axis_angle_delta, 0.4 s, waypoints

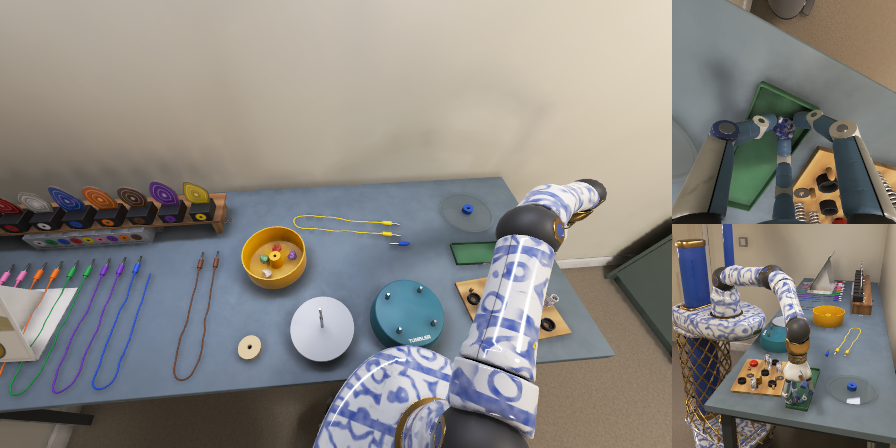R 642 -229 19, 1 1 -100, -95 -30 -1, 24, tips 0 -18 147, 18 11 146, -18 10 146. Base. Head 19 52. Camera 11 175 753, 58 20 -79, 32 -95 0

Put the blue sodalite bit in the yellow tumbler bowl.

position: -0.5 1.1 2.6; rotation: -0.10 0.10 0.99 6.9; gripper: 0.9; thumb: 0.0 0.5 -0.2; index: -0.6 -0.4 -0.2; middle: 0.7 -0.4 -0.3
base: 0.0 0.0 0.0
